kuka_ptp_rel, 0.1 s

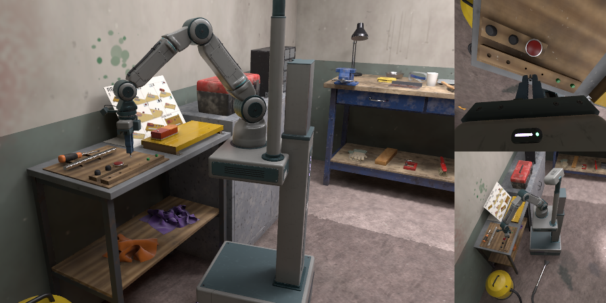R joints -38 30 9 100 -6 50 35, 428 362 944, 0 0 -100, 24 -97 0, 8. Torso joints 504. Base. Camera -360 1606 1433, 29 -90 -33, -95 -31 0

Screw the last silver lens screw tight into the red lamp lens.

PTP_REL {A1 2.72, A2 -1.91, A3 1.68, A4 1.20, A5 -0.57, A6 1.03, A7 -8.13}
GRIP(0.0)
